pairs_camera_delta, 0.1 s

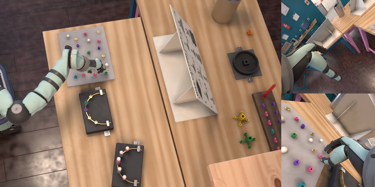R -197 -96 2006, -9 37 92, 97 -18 17, 22, tips 13 22 104, 20 56 105, 6 57 105. L -456 -672 1918, -10 38 92, -93 28 -21, 81, tips 13 10 103, 18 -89 104, 3 -90 105. Base. Camera 1874, 9 -38 -92

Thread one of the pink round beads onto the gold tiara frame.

R: position x=+0 y=+1 z=+3 thumb thumb_x=+0 thumb_y=+0 thumb_z=+0 middle middle_x=+0 middle_y=+0 middle_z=+0 | L: position x=+0 y=+0 z=+0 | base forward=+0 left=+0 turn_left=+0.0
